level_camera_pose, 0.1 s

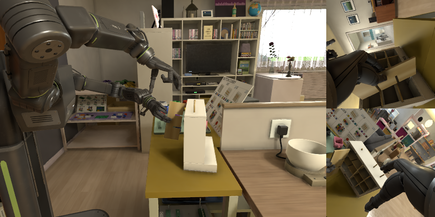R 3 118 672, 8 100 0, 98 -8 20, 81, tips 13 -11 103, 20 89 104, 5 90 105, -8 34 56, -18 32 50. L 20 288 826, 84 50 -20, 13 17 98, 0, tips 12 -33 104, 19 -46 105, 5 -46 106, -8 -35 47, -18 -35 43. Base. Camera 1200, -1 27 96, 100 2 0
R501529418508600500598492520081t500500500i500500500m500500500r500500500l500500500 L505572457584550480513517598000t500500500i500500500m500500500r500500500l500500500 B500500500

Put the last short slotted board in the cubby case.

L508574453587543475525506597000t502488496i499505498m499506497
